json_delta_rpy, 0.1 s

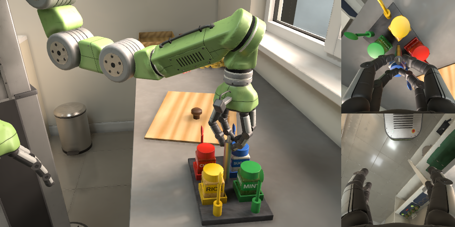R 383 -67 137, 0 0 -100, 0 100 0, 126, tips 18 -74 147, 18 74 147, -18 74 147, -18 -74 147. L 550 390 135, 0 0 -100, -98 -19 0, 12, tips 18 14 146, 18 -14 146, -18 -3 146, -18 7 146. Base. Camera 900 -95 508, -68 57 -46, 65 76 -2

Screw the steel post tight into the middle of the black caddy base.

{"left": {"position": {"x": 3.3, "y": -0.3, "z": -0.2}, "rotation": {"roll": -0.1, "pitch": 0.0, "yaw": -11.7}, "grip": 0.00, "thumb": {"thumb_x": -0.1, "thumb_y": 1.1, "thumb_z": 1.1}, "middle": {"middle_x": 0.0, "middle_y": -0.7, "middle_z": 1.2}}}
